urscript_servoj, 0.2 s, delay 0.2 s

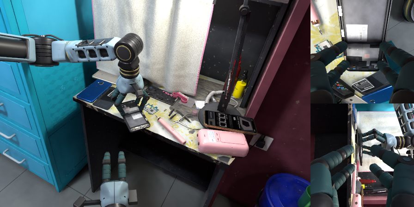R joints 13 32 -40 97 126 -43 -95, 432 24 47, 17 99 0, -1 0 100, 25, tips 19 -21 131, 19 21 131, -19 21 131, -19 -21 131. L joints 54 38 -47 92 59 -106 46, 525 232 61, 6 3 -100, -99 -13 -6, 50, tips 19 35 131, 19 -31 131, -19 -31 131, -19 35 131. Torso joints 551. Camera 371 -366 560, 30 73 -61, 95 -31 10
servoj([0.2200, 0.5564, -0.6961, 1.7011, 2.2030, -0.7467, -1.6639]) # right
rq_move(198) # right
set_thumb([0.019, -0.021, 0.131]) # right
set_index([0.019, 0.021, 0.131]) # right
set_middle([-0.019, 0.021, 0.131]) # right
set_ring([-0.019, -0.021, 0.131]) # right
servoj([0.9469, 0.6715, -0.8216, 1.6139, 1.0214, -1.8519, 0.7956]) # left
rq_move(140) # left
set_thumb([0.019, 0.035, 0.131]) # left
set_index([0.019, -0.031, 0.131]) # left
set_middle([-0.019, -0.031, 0.131]) # left
set_ring([-0.019, 0.035, 0.131]) # left
set_torso([0.551])

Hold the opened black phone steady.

servoj([0.2195, 0.5559, -0.6959, 1.6998, 2.2032, -0.7468, -1.6647]) # right
set_ring([-0.019, -0.020, 0.131]) # right
servoj([1.0227, 0.6894, -1.0171, 1.8234, 1.2026, -1.8273, 0.8157]) # left
rq_move(174) # left
set_thumb([0.019, 0.019, 0.128]) # left
set_index([0.019, -0.005, 0.124]) # left
set_middle([-0.019, -0.005, 0.123]) # left
set_ring([-0.019, 0.010, 0.125]) # left
